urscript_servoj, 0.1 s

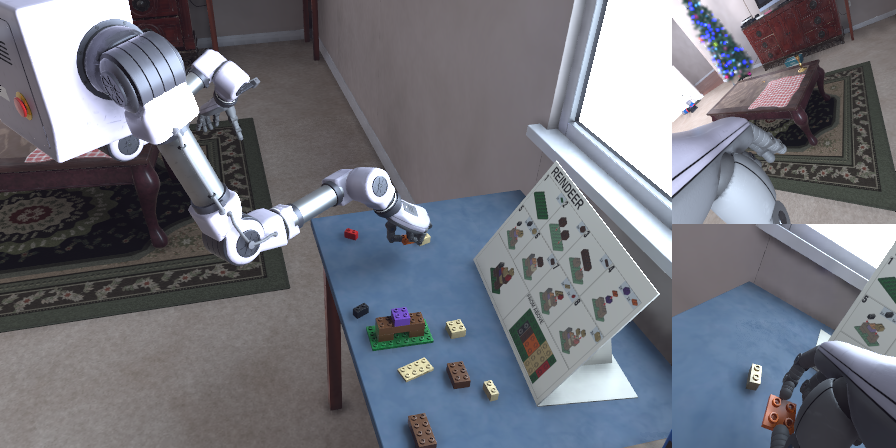R joints 9 9 82 -11 -58 46, 538 -379 789, 8 10 -99, 78 -63 0, 15, tips 15 25 108, 23 66 110, 5 45 65, -12 42 57, -28 40 52. L joints 18 -1 96 140 104 -98, 520 273 865, 12 0 -99, 4 -100 0, 96, tips 15 12 123, 26 -105 124, 5 -106 125, -16 -106 122, -40 -102 103. Torso joints 493. Base. Camera -391 -1037 1664, 58 56 -59, 68 -73 -2
servoj([0.1581, 0.1491, 1.4272, -0.1991, -1.0143, 0.7965]) # right
rq_move(215) # right
set_thumb([0.015, 0.025, 0.108]) # right
set_index([0.023, 0.066, 0.110]) # right
set_middle([0.005, 0.045, 0.065]) # right
set_ring([-0.012, 0.042, 0.057]) # right
set_little([-0.028, 0.040, 0.052]) # right
servoj([0.3115, -0.0206, 1.6680, 2.4461, 1.8191, -1.7143]) # left
rq_move(0) # left
set_thumb([0.015, 0.012, 0.123]) # left
set_index([0.026, -0.105, 0.124]) # left
set_middle([0.005, -0.106, 0.125]) # left
set_ring([-0.016, -0.106, 0.122]) # left
set_little([-0.040, -0.102, 0.103]) # left
set_torso([0.493])
set_base([0.000, 0.000, 0.0000])

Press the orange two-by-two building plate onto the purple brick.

servoj([0.1600, 0.1618, 1.5348, -0.1729, -1.1239, 0.7698]) # right
rq_move(254) # right
set_thumb([0.016, 0.028, 0.107]) # right
set_index([0.023, 0.062, 0.108]) # right
set_ring([-0.012, 0.042, 0.058]) # right
set_little([-0.027, 0.039, 0.053]) # right
set_base([0.000, 0.000, -0.0002])
